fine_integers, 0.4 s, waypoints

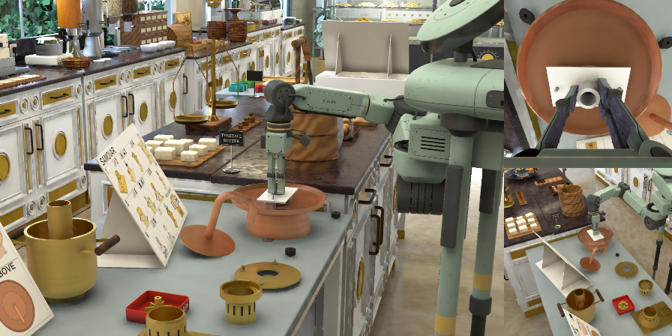R 639 -59 125, 0 0 -100, -27 96 0, 32. Base. Camera -338 1616 668, 52 -82 -25, -84 -54 0
63944,-5874,12472,4238,-31126,64,3200,0,0,0

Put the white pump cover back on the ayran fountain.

63935,-5852,12413,4226,-31102,-73,4454,0,7,0
